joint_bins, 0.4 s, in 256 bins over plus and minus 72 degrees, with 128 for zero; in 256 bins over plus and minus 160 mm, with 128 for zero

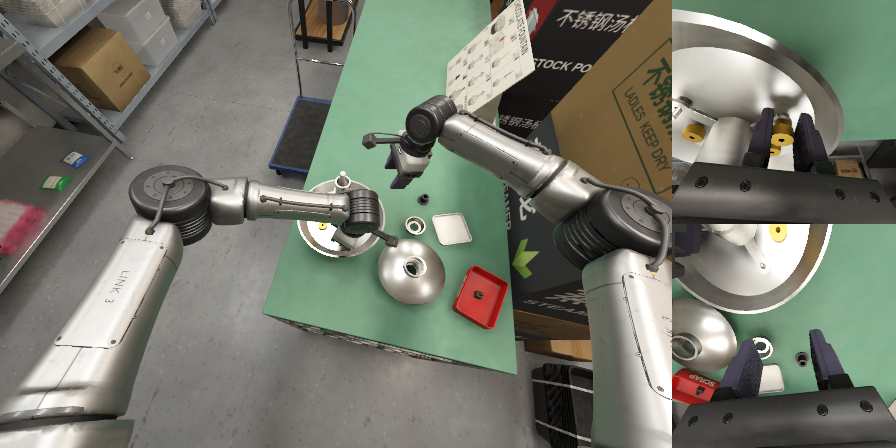R joints 81 26 -89 74 92 -78 -55, 621 -124 189, -4 18 -98, 98 20 0, 52. L joints 78 10 -105 91 72 -82 148, 484 -5 92, 9 16 -98, -89 46 0, 24. Torso joints 469. Base. Camera 221 4 716, 43 3 -90, 6 -100 0

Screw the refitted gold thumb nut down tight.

128 128 128 128 128 128 128 140 133 133 120 139 121 142 73 0 127 128 128 128
